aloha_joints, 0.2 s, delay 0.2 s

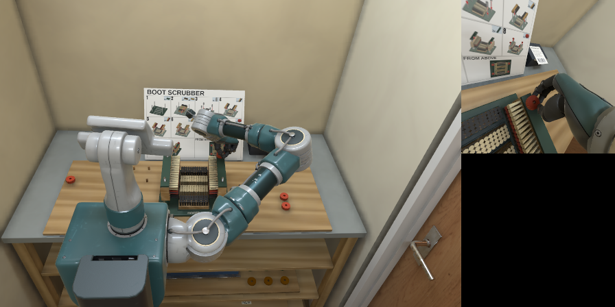R joints 113 48 -116 106 66 -89 109, 568 -246 158, 0 -1 -100, 62 -78 1, 4, tips 3 41 120, 24 64 126, 6 57 123, -10 43 56, -22 42 51. Torso joints 682. Base. Camera -424 -153 996, 76 -9 -64, -6 -100 7
[1.965, 0.837, -2.023, 1.847, 1.154, -1.557, 1.898, 0.05, 0.003, 0.041, 0.120, 0.024, 0.064, 0.126, 0.006, 0.057, 0.123, -0.010, 0.043, 0.056, -0.022, 0.042, 0.051, 0.682, 0.000, 0.000, 0.000]

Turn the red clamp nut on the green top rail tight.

[1.962, 0.823, -2.017, 1.840, 1.164, -1.552, 1.895, 0.35, 0.014, 0.021, 0.124, 0.024, 0.073, 0.126, 0.006, 0.073, 0.125, -0.010, 0.040, 0.063, -0.021, 0.040, 0.057, 0.682, 0.000, 0.000, 0.000]
